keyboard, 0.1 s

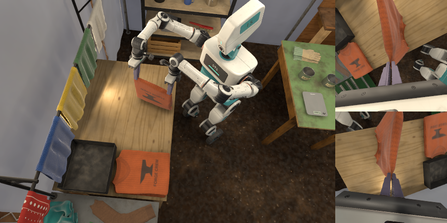R -135 1189 850, -10 98 -18, -44 -20 -87, 6. L 78 1191 744, -9 98 -18, 44 20 87, 6. Base. Camera 2304, 5 89 45, 100 -6 0

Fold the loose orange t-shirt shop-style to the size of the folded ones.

R> d4 r9 s4 k1 e1 x2 L> d1 r9 s10 k1 e1 x2
